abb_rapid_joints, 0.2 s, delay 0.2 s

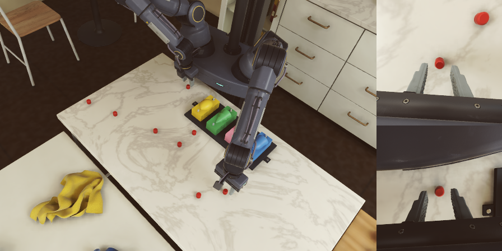R joints 13 52 43 137 -68 49 -77, 225 -82 906, -21 3 -98, 18 98 -1, 38. L joints 4 56 -21 66 -2 54 -24, 590 344 905, 0 0 -100, -18 -98 0, 38. Torso joints 591. Base. Camera 1134 477 1956, -52 -31 -79, -57 82 5
T_ROB_R: MoveAbsJ [13.5,52.1,43.3,137.3,-68.2,48.9,-77.5], vmax, fine, tool0;
T_ROB_R: g_MoveTo 38.1;
T_ROB_L: MoveAbsJ [3.7,56.5,-21.2,65.6,-2.3,54.3,-23.9], vmax, fine, tool0;
T_ROB_L: g_MoveTo 38.0;
Set_torso [590.9];
Set_base [0.0,0.0,0.0];

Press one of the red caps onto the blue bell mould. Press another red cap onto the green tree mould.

T_ROB_R: MoveAbsJ [11.8,56.3,37.9,137.0,-76.0,45.9,-73.0], vmax, fine, tool0;
T_ROB_R: g_MoveTo 0.1;
T_ROB_L: MoveAbsJ [5.0,59.5,-20.8,65.1,-2.1,51.7,-23.9], vmax, fine, tool0;
T_ROB_L: g_MoveTo 0.0;
Set_base [0.0,-0.2,0.0];
